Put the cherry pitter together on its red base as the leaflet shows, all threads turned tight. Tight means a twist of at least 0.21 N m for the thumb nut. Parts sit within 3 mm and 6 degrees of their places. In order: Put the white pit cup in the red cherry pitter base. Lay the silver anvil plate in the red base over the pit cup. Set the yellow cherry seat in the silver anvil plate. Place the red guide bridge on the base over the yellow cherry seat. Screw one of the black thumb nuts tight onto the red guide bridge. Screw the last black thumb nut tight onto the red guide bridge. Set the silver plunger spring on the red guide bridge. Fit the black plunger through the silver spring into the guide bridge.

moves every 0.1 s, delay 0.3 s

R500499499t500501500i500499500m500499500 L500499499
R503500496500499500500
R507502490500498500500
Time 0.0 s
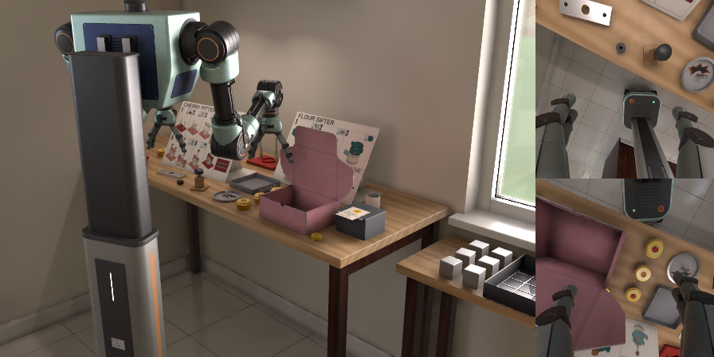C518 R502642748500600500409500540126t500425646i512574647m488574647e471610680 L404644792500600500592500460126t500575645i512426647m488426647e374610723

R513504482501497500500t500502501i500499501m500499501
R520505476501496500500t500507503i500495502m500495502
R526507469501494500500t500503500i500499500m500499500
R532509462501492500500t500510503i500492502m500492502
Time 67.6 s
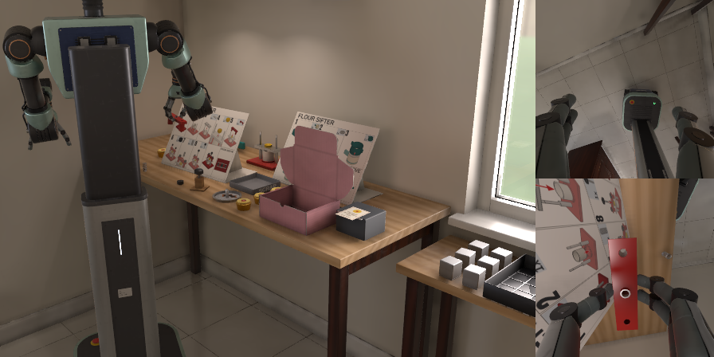C518 R403635885486599505421492439026t500479645i512522646m488522646e436608813 L277651835500600500595500531126t500575645i512426647m488426647e300617763

R541463499500499500500
R542466501499498500500
R544469504499498499500m500486495
R547477507499498498500
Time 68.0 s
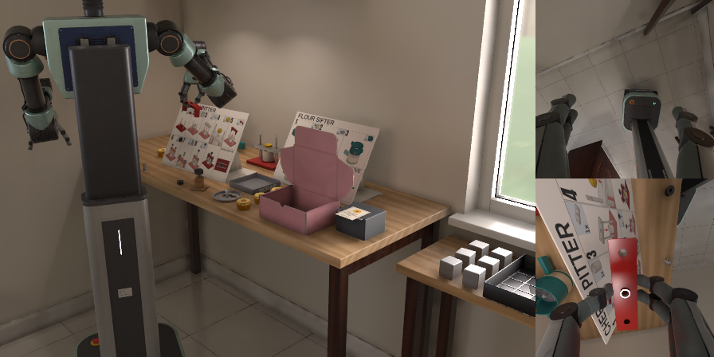C518 R420619883486599504422492437026t500478645i512522646m488522646e459594815 L277651835500600500595500531126t500575645i512426647m488426647e300617763

R550487508499498498500
R550498507499498498500
R551508506500498497500
R549516504500498497500
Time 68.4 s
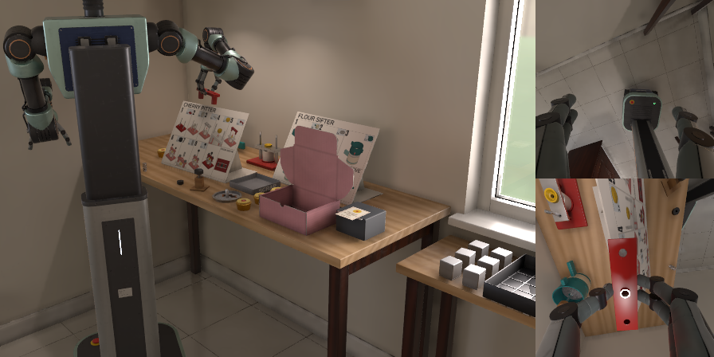C518 R439607886487599503424492435027t500478645i512522646m488522646e474577814 L277651835500600500595500531126t500575645i512426647m488426647e300617763

R548521502500499497500
R547524501500499497500
R546526499500499497500
R546526498500499497500
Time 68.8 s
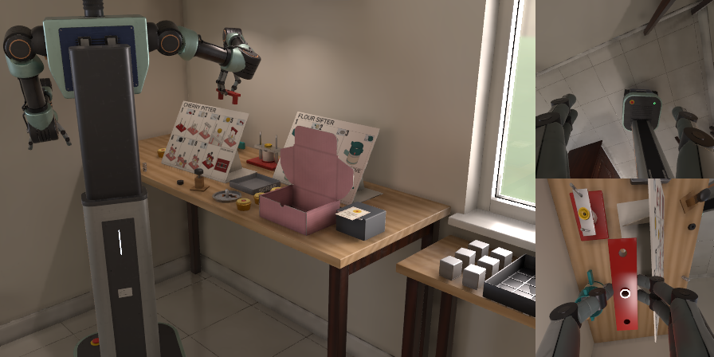C518 R461611889490599501426493433027t500478645i512522646m488522646e480569811 L277651835500600500595500531126t500575645i512426647m488426647e300617763

R545527498500499497500
R545528498499499497500
R543527497499499497500
R539525497
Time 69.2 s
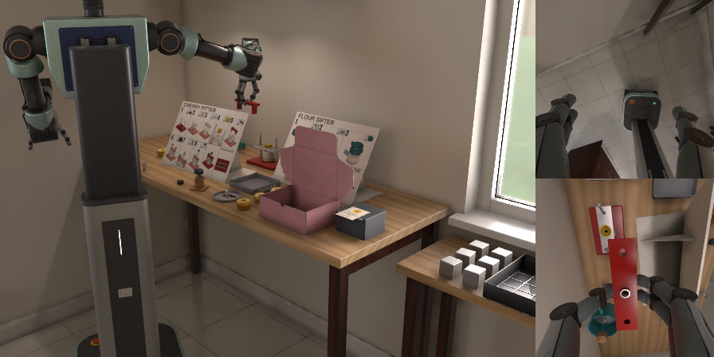C518 R481622889493600500427495432027t500478645i512522646m488522646e481568809 L277651835500600500595500531126t500575645i512426647m488426647e300617763

R534522497500499498500
R526516498
R518511498500500498500
R510506498
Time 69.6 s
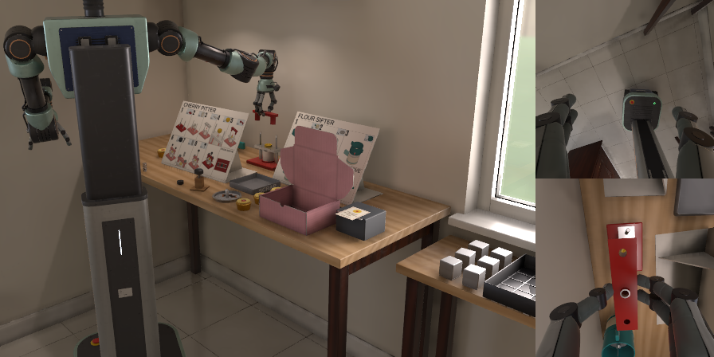C518 R500634889496600499427496431027t500478645i512522646m488522646e477572814 L277651835500600500595500531126t500575645i512426647m488426647e300617763

R504501498
hold
hold
hold
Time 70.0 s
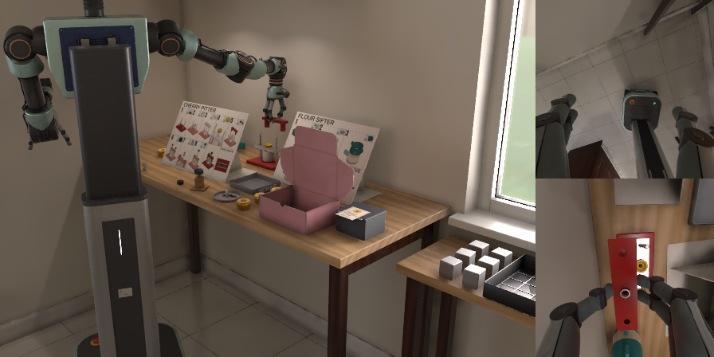C518 R509641888497600498428497431027t500478645i512522646m488522646e473573819 L277651835500600500595500531126t500575645i512426647m488426647e300617763

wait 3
R499498498
R498498497
R494498493501500499500
R489498488
R487498485501499499500
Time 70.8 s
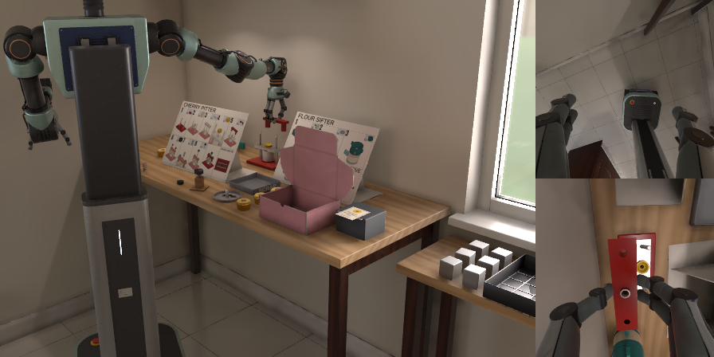C518 R510641888498600498428497431027t500478645i512522646m488522646e472573820 L277651835500600500595500531126t500575645i512426647m488426647e300617763

R485498484
R485499485
R486500486500500500500
R491501491
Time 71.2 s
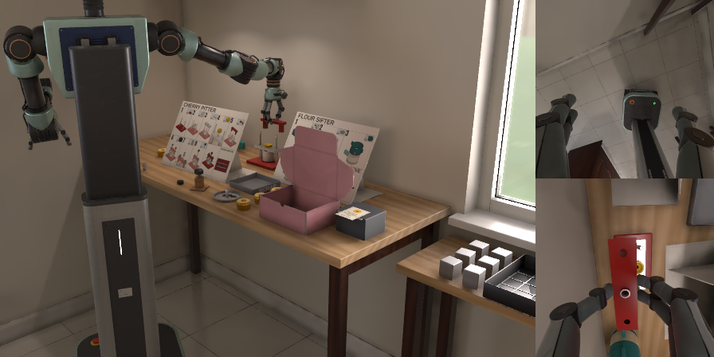C518 R506641885500600499428499431027t500478645i512522646m488522646e478573811 L277651835500600500595500531126t500575645i512426647m488426647e300617763

R496502496
R498503498
R499503498
R500502498
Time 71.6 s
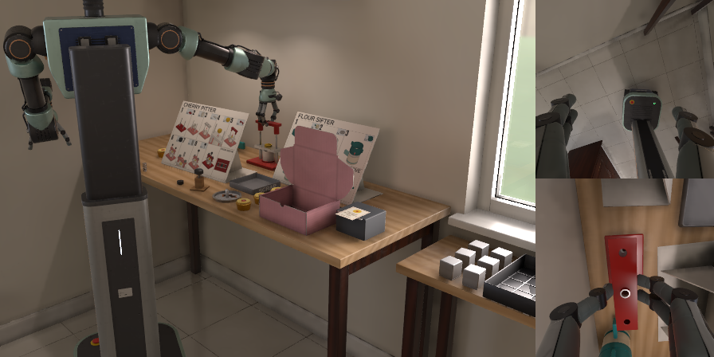C518 R501642880500600499428500430027t500478645i512522646m488522646e484569804 L277651835500600500595500531126t500575645i512426647m488426647e300617763

R499502498
hold
hold
hold
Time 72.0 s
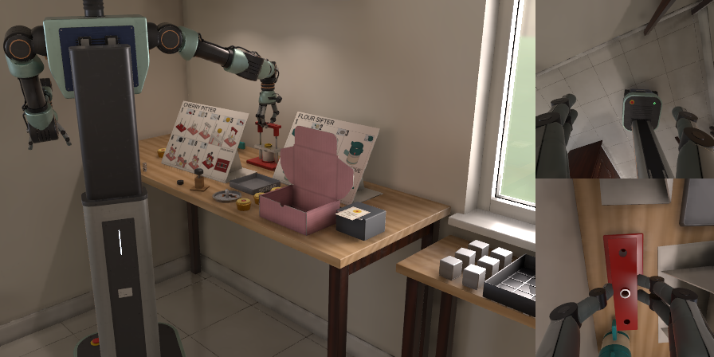C518 R501644880500600499428499430026t500478645i512522646m488522646e483570804 L277651835500600500595500531126t500575645i512426647m488426647e300617763

hold
hold
R498497497
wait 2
R499497498
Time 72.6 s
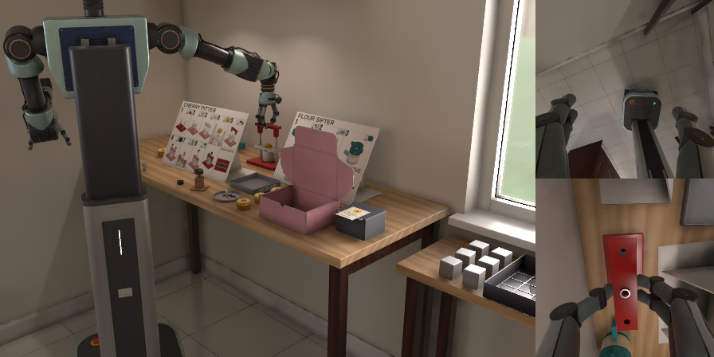C518 R501645880500600499428499430026t500478645i512522646m488522646e483571804 L277651835500600500595500531126t500575645i512426647m488426647e300617763

hold
R499499498
R499510498
R499522498
R499528499
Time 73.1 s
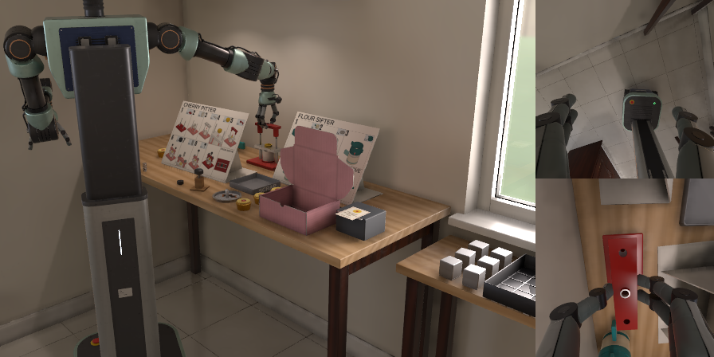C518 R501645880500600499428499430026t500478645i512522646m488522646e483570804 L277651835500600500595500531126t500575645i512426647m488426647e300617763

R497529499
R498520499
R498510498
hold
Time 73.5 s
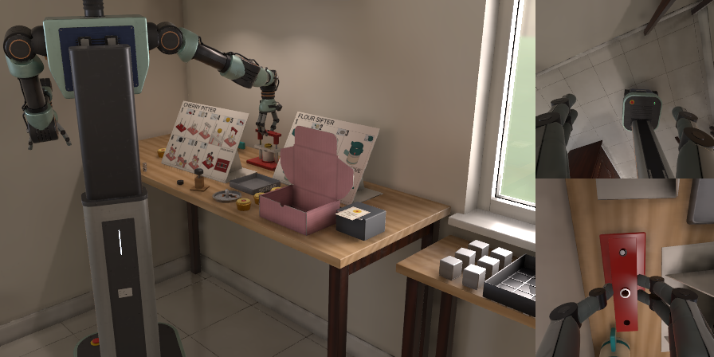C518 R501655880500600499428499430026t500478645i512522646m488522646e479577806 L277651835500600500595500531126t500575645i512426647m488426647e300617763

hold
R499499498
hold
hold
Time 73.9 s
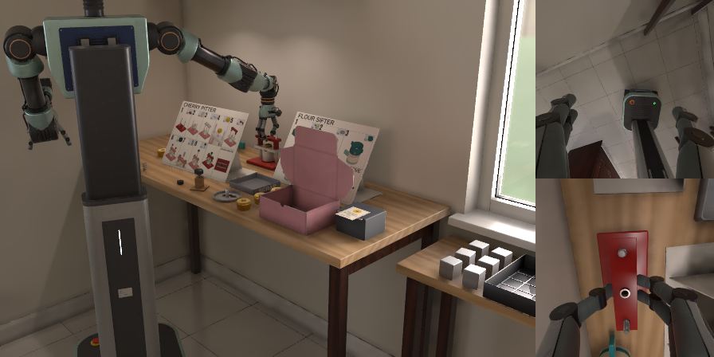C518 R501659880500600500428500430027t500478645i512522646m488522646e476581807 L277651835500600500595500531126t500575645i512426647m488426647e300617763

R499500498t500513495i500488496m500489496
Rt500505499i500496499m500496499
R499499498t500499500i500501500m500501500
Rt500498500i500502500m500502500
Rt500497500i500504500m500504500
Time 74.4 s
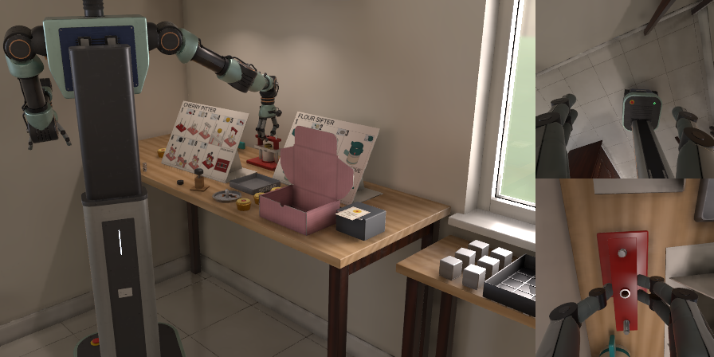C518 R501659880500600499428500430027t500478645i512522646m488522646e476581807 L277651835500600500595500531126t500575645i512426647m488426647e300617763

Rt500497500i500504500m500504500
Rt500494500i500506500m500505500
Rm500504500
hold
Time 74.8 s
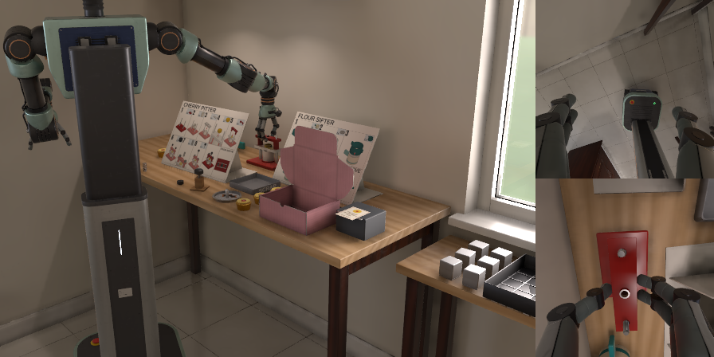C518 R501659880500600499428499430033t500475645i512525646m488525646e476581807 L277651835500600500595500531126t500575645i512426647m488426647e300617763

hold
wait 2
R499491498
R498482498m500501500
R497472498
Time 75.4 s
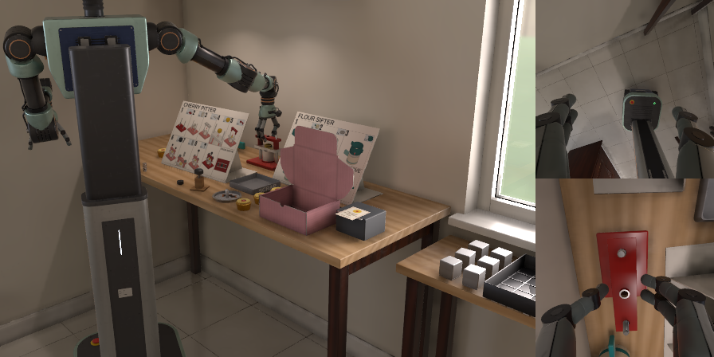C518 R501659880500600499428499430043t500469645i512530646m488529646e476581807 L277651835500600500595500531126t500575645i512426647m488426647e300617763

R494465499
R485459500498501501500
R473456501497501502500
R466457501496501502500
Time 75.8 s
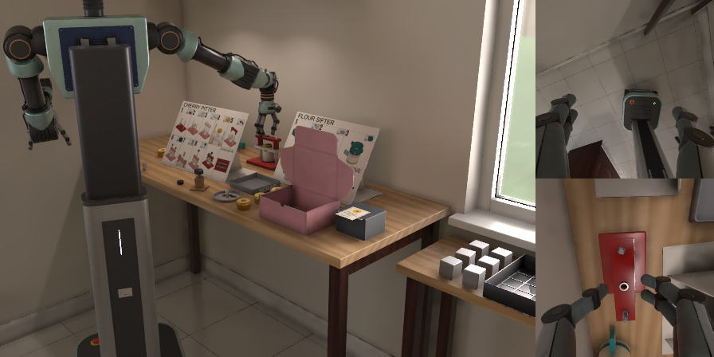C518 R500653880500600499428500430044t500469645i512530646m488530646e479577805 L277651835500600500595500531126t500575645i512426647m488426647e300617763

R463457500496501502500
R460458499496501502500
R459461497496501502500
R457466495497501502500
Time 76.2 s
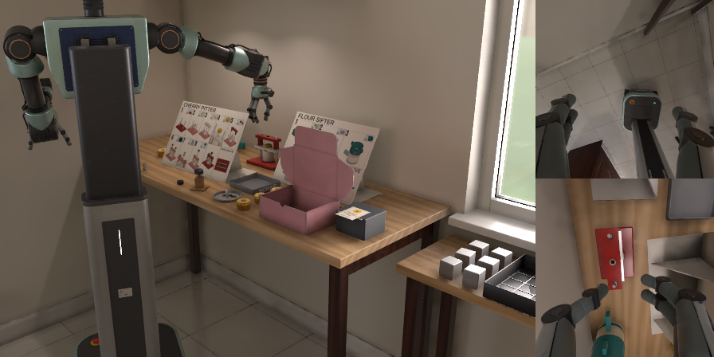C518 R491636881499600496427496431044t500469645i512530646m488530646e484567805 L277651835500600500595500531126t500575645i512426647m488426647e300617763

R454469492497501501500
R453475488
R451481485499501500500
R450491481499502500500
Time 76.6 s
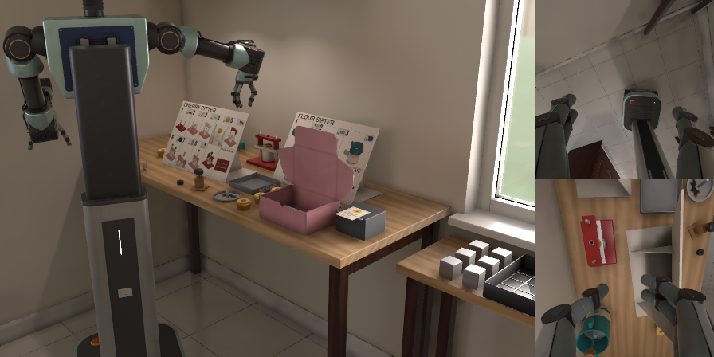C518 R473620881496600491427491433044t500469645i512530646m488530646e484565807 L277651835500600500595500531126t500575645i512426647m488426647e300617763

R449500477
R453510475500501500500
R458518473501501499500
R463527470502502499500
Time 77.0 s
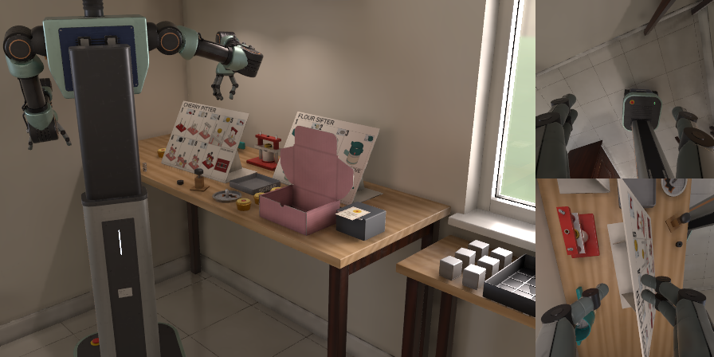C518 R453613876497599489425490434044t500469645i512530646m488530646e482568808 L277651835500600500595500531126t500575645i512426647m488426647e300617763

R469533470503502498500
R475537470503501499500
R479540469503501499500
R483542469503501499500
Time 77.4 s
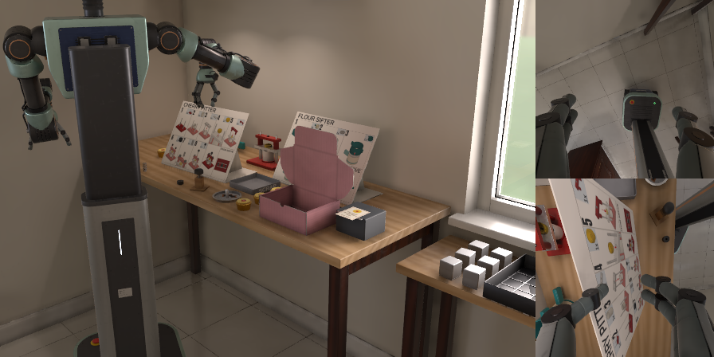C518 R436618866498599490424492435044t500469645i512530646m488530646e479578805 L277651835500600500595500531126t500575645i512426647m488426647e300617763

R485543468503501499500
R488542468502501499500
R489542466502501499500
R488541465502501499500
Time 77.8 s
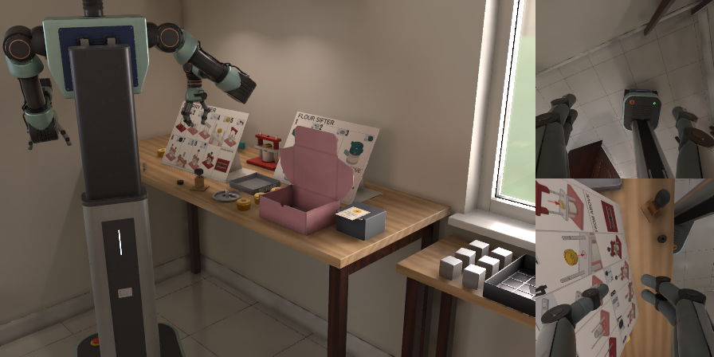C518 R426635854500600495423497437044t500469645i512530646m488530646e474591794 L277651835500600500595500531126t500575645i512426647m488426647e300617763

R488538464502501500500
R487536462502501500500
R486534461501501500500
R486529463501501501500
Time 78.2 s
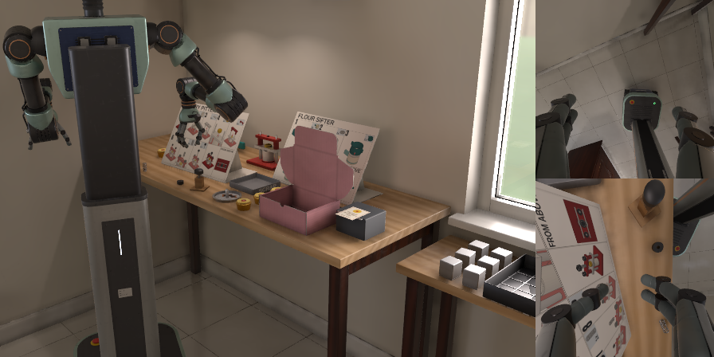C518 R420656839501600498422500438044t500469645i512530646m488530646e465603775 L277651835500600500595500531126t500575645i512426647m488426647e300617763

R488523469
R491515478500501500500
R493511484500501500500
R496505491
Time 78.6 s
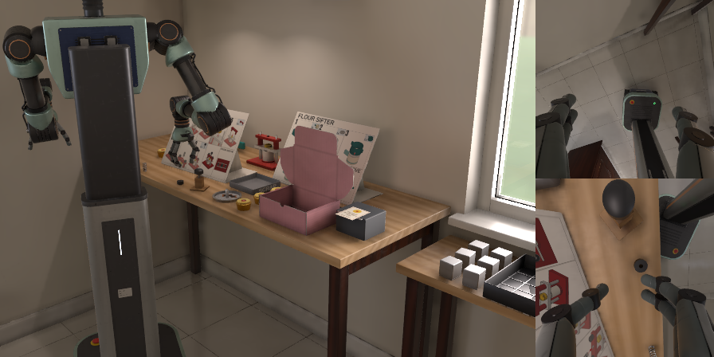C518 R415670823501600500421500439044t500469645i512530646m488530646e452609754 L277651835500600500595500531126t500575645i512426647m488426647e300617763

R499501496
hold
hold
hold
